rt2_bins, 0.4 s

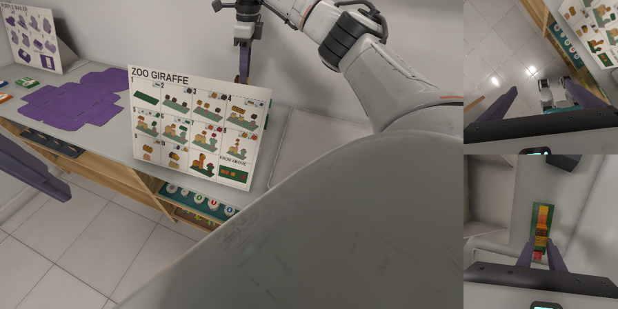R 580 -442 186, 0 -1 -100, 62 -79 0, 30. L 346 138 294, 0 0 -100, 0 -100 0, 128. Base. Head -37 52. Camera 131 -46 499, 49 -37 -78, -60 -80 0

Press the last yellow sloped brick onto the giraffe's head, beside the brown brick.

0 128 128 129 128 128 128 214 128 128 128 128 128 128 0 128 128 128 128 128
